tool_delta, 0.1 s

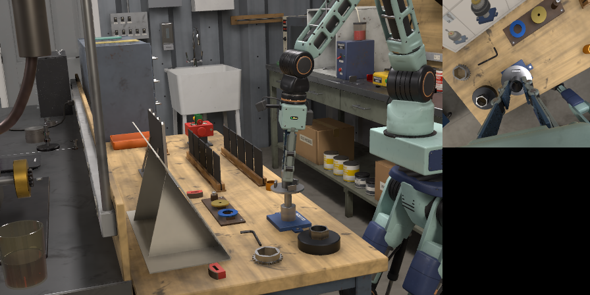R 151 436 1439, -10 99 0, 2 0 100, 28. Base. Camera 1419, -1 24 97, 100 5 0

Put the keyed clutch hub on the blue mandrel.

R499500509501500500490
